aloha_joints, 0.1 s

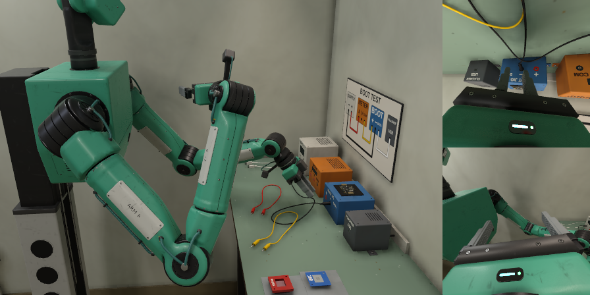R joints 41 21 -6 127 -60 82 -20, 385 -90 1319, -31 95 -7, 95 31 -1, 110. L joints 36 8 -31 84 19 -72 8, 747 70 911, 59 -24 -77, 39 92 2, 28. Torso joints 708. Base. Camera 364 -1129 1530, 6 94 -34, 100 -7 -2
[0.627, 0.147, -0.540, 1.473, 0.329, -1.253, 0.141, 0.25, 0.714, 0.369, -0.109, 2.214, -1.047, 1.432, -0.341, 1.00, 0.708, 0.000, 0.000, 0.000]

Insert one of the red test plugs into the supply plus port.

[0.614, 0.207, -0.544, 1.526, 0.483, -1.253, -0.013, 0.25, 0.714, 0.369, -0.109, 2.214, -1.047, 1.432, -0.341, 1.00, 0.708, 0.000, 0.000, 0.000]
